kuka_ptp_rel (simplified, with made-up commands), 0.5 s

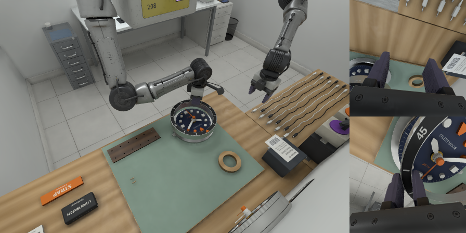R joints 21 10 -70 108 24 -105 31, 278 37 127, 0 0 -100, 70 -71 0, 18. L joints 73 49 -105 107 70 -68 -22, 450 248 191, 0 1 -100, 100 9 0, 60. Torso joints 569. Base. Camera 736 -409 756, -52 37 -77, 56 83 2

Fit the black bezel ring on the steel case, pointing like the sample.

R: PTP_REL {A1 -2.05, A2 -2.02, A3 -2.66, A4 -5.33, A5 -3.12, A6 4.58, A7 0.54}
R: GRIP(0.0)
L: PTP_REL {A1 0.00, A2 0.06, A3 -0.02, A4 0.03, A5 -0.01, A6 0.00, A7 -0.02}
